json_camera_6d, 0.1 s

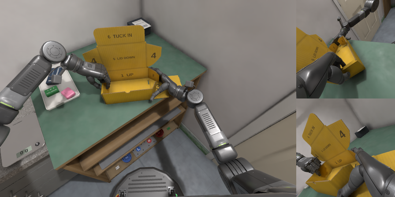R -3 -69 645, -98 14 12, -7 -89 45, 96, tips 15 -36 106, 21 130 107, 4 130 108, -13 131 104, -28 118 90. L -197 -50 614, 9 56 83, -99 17 0, 0, tips 16 -37 123, 16 -59 124, 6 -44 69, -10 -40 63, -21 -40 57. Base. Head -2 52. Camera 1366, -1 -58 -82
{"right": {"position": [-0.003, -0.069, 0.645], "rotation": [-0.171, -0.438, -0.883, -0.073, -0.888, 0.454], "gripper": 0.096, "thumb": [0.015, -0.036, 0.106], "index": [0.021, 0.130, 0.107], "middle": [0.004, 0.130, 0.108], "ring": [-0.013, 0.131, 0.104], "little": [-0.028, 0.118, 0.090]}, "left": {"position": [-0.197, -0.050, 0.614], "rotation": [0.138, 0.814, -0.564, -0.986, 0.167, 0.000], "gripper": 0.000, "thumb": [0.016, -0.037, 0.123], "index": [0.016, -0.059, 0.124], "middle": [0.006, -0.044, 0.069], "ring": [-0.010, -0.040, 0.063], "little": [-0.021, -0.040, 0.057]}, "base": [0.000, 0.000, 0.000], "head": [-0.036, 0.909]}

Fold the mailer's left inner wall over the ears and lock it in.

{"right": {"position": [-0.004, -0.061, 0.654], "rotation": [-0.125, -0.469, -0.874, -0.067, -0.875, 0.479], "gripper": 0.096, "thumb": [0.014, -0.033, 0.109], "index": [0.021, 0.126, 0.110], "middle": [0.004, 0.130, 0.108], "ring": [-0.013, 0.131, 0.105], "little": [-0.028, 0.118, 0.090]}, "left": {"position": [-0.197, -0.041, 0.626], "rotation": [0.139, 0.808, -0.572, -0.986, 0.168, -0.003], "gripper": 0.000, "thumb": [0.016, -0.049, 0.119], "index": [0.017, -0.050, 0.121], "middle": [0.006, -0.044, 0.067], "ring": [-0.010, -0.040, 0.062], "little": [-0.020, -0.040, 0.056]}, "base": [0.000, 0.000, 0.000], "head": [-0.036, 0.909]}
